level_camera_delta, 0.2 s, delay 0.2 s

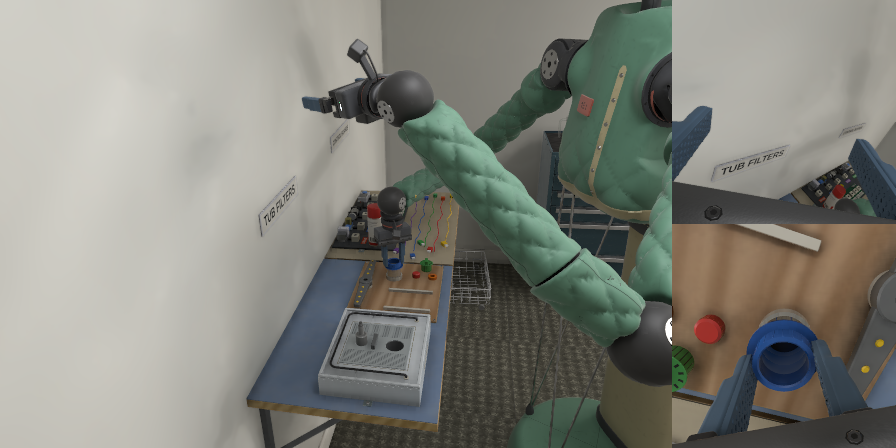R 131 823 1518, 1 100 0, -96 1 -28, 44. L -14 186 1014, -53 7 84, 83 -13 54, 110. Camera 884, -3 41 91, 100 7 0

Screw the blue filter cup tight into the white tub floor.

R500497500500500500490 L500500500500500500500
